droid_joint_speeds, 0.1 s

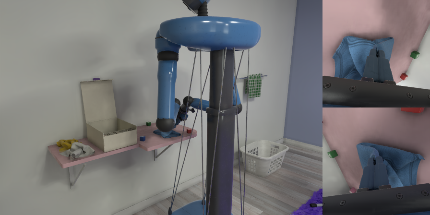R joints -49 -24 129 -26 -81 -43, 356 -64 83, 57 0 -82, -82 0 -57, 3. L joints -50 -24 129 -27 -81 -42, 356 61 84, 57 0 -82, 82 0 57, 4. Torso joints 704. Base. Camera -900 1022 556, 78 -59 -21, -60 -80 -1

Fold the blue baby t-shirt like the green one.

[-0.25, -0.14, -0.16, -0.16, 0.19, 0.37, 0.96, -0.23, -0.14, -0.14, -0.11, 0.14, 0.34, 0.96, 0.000, 0.000, 0.000, 0.00]
